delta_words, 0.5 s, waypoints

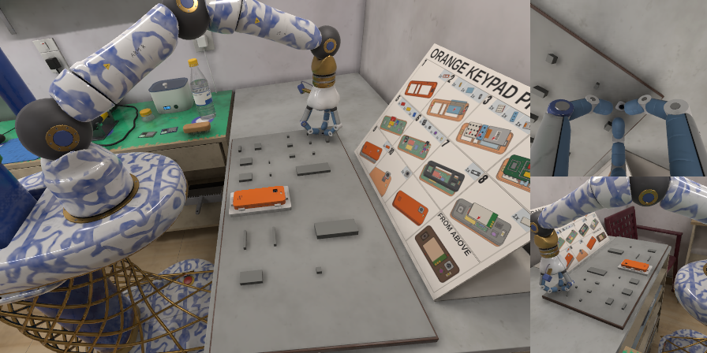R 121 430 713, -1 100 -1, 99 2 11, 19, tips 0 -18 133, 15 9 132, -15 8 132. Base. Camera 453, -8 63 77, 99 12 0

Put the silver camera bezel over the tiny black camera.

R right 3 down 2 away 5 tipaway 1 ccw 1 tipright 1 open 1t500500500i500500500m500500500 B500500500
